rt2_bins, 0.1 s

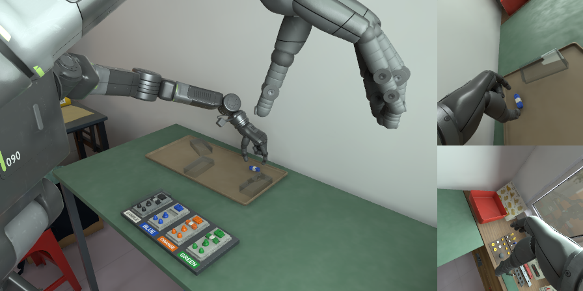R 581 -179 535, -1 -1 -100, 100 0 -1, 96, tips 15 -12 123, 21 106 124, 4 106 125, -13 107 122, -28 104 102. L 483 581 47, 2 0 -100, -94 34 -2, 34, tips 14 -13 125, 15 -81 125, 7 -44 74, -10 -40 66, -21 -39 60. Base. Camera 529 -522 661, -14 88 -45, 99 14 -3

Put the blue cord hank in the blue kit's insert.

0 128 128 128 128 128 128 0 128 128 128 128 128 128 128 128 128 128 128 128 128 128 128 128 128 123 128 127 127 165 128 128 128 128 128 128 128 128 128 128 128 128 128 128 128 128 128 128
